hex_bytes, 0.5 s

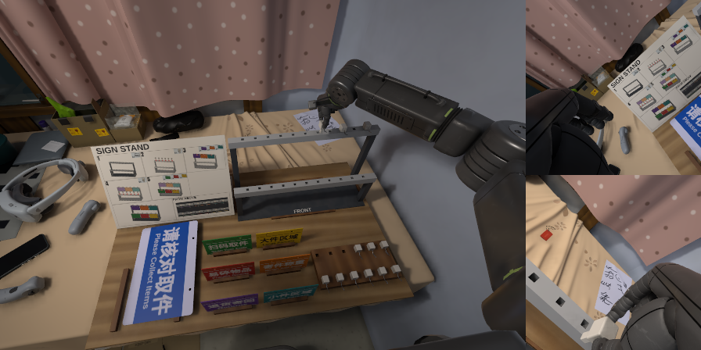R 177 441 571, 11 99 0, -14 1 99, 7, tips 13 26 104, 13 53 105, 6 38 52, -9 35 47, -18 35 43. L -411 239 80, 0 100 0, 14 0 -99, 81, tips 13 10 103, 18 -89 104, 3 -90 105, -11 -90 102, -24 -88 86. Base. Head -8 50. Camera 821, 0 77 64, 100 0 0

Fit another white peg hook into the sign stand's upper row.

81188488E800800800FFF8008008008008008008008008008008008008008008007FE802800800800800000800800800800800800800800800800800800800800800800800800800800
